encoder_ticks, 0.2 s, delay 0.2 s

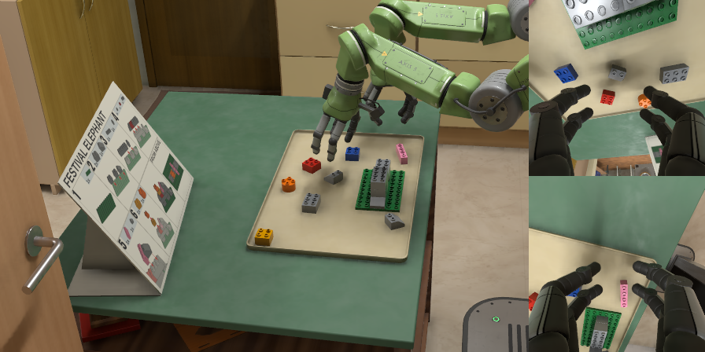R joints -6 -31 72 57 139 121 -51, 434 -158 839, -1 0 -100, -96 -27 0, 43, tips 18 -29 147, 18 30 147, -18 30 147, -18 -30 146. L joints -21 0 34 74 36 -112 -50, 543 29 863, 26 -8 -96, 29 96 0, 72, tips 19 44 146, 18 -44 146, -18 -43 146, -18 43 146. Torso joints 750. Base. Camera 264 1584 1762, 23 -82 -53, -97 -23 -7
1976,1690,2862,2700,3628,3420,1473,43,18,-29,147,18,30,147,-18,30,147,-18,-30,146,1814,2043,2433,2891,2453,771,1483,72,19,44,146,18,-44,146,-18,-43,146,-18,43,146,750,0,0,2048

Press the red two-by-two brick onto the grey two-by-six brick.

1976,1686,2863,2703,3628,3420,1473,43,18,-29,147,18,30,146,-18,30,146,-18,-29,146,1806,2332,2258,2614,2406,946,1262,71,19,43,146,18,-44,146,-18,-43,146,-18,44,146,750,0,0,2048
